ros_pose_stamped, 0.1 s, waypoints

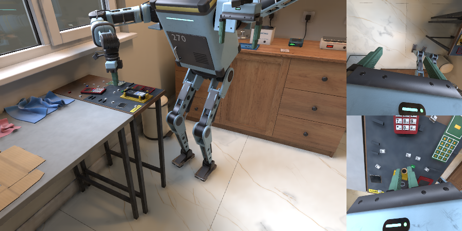R 476 -177 831, 0 0 -100, -74 -68 0, 17. L 366 415 1093, 0 0 -100, 0 -100 0, 110. Base. Camera 1106 766 1288, -64 -56 -52, -65 76 -3
right_pose: {position: {x: 0.4760, y: -0.1773, z: 0.8314}, orientation: {x: 0.915, y: -0.403, z: 0.001, w: 0.001}}
right_gripper: {position: 0.0173}
left_pose: {position: {x: 0.3655, y: 0.4152, z: 1.0932}, orientation: {x: -1.000, y: 0.000, z: 0.001, w: 0.001}}
left_gripper: {position: 0.1100}
base: {forward: 0.0000, left: 0.0000, turn_left: 0.000}

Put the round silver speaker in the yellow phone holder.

right_pose: {position: {x: 0.4627, y: -0.1458, z: 0.8309}, orientation: {x: 0.918, y: -0.397, z: 0.000, w: 0.002}}
right_gripper: {position: 0.0163}
left_pose: {position: {x: 0.3654, y: 0.4149, z: 1.0931}, orientation: {x: -1.000, y: -0.001, z: 0.000, w: 0.000}}
base: {forward: -0.0005, left: 0.0000, turn_left: 0.000}
